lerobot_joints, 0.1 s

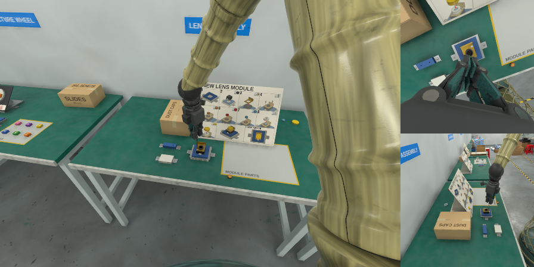R joints 142 0 11 108 -24 -35 91, 722 -154 147, 5 -11 -99, -89 -46 0, 2. Torso joints 609. Base. Camera 132 -21 667, 73 -19 -65, -25 -97 0
{"j1.pos": 142.4, "j2.pos": 0.5, "j3.pos": 10.9, "j4.pos": 108.2, "j5.pos": -24.1, "j6.pos": -35.0, "j7.pos": 90.6, "grip.pos": 2, "t1.pos": 609.4, "forward.pos": 0.0, "left.pos": 0.0, "turn_left.pos": 0.0}

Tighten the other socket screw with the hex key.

{"j1.pos": 142.4, "j2.pos": 0.4, "j3.pos": 10.9, "j4.pos": 108.2, "j5.pos": -24.1, "j6.pos": -35.0, "j7.pos": 90.6, "grip.pos": 0, "t1.pos": 609.4, "forward.pos": 0.0, "left.pos": 0.0, "turn_left.pos": 0.0}
